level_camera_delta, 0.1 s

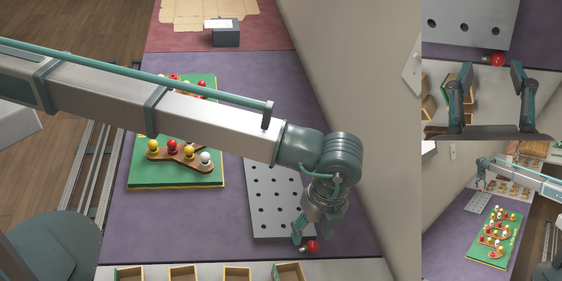R 210 638 391, 0 100 1, 98 0 18, 55. Base. Camera 1457, 0 69 73, 100 0 0

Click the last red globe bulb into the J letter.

R502501497499500499500 B500500500
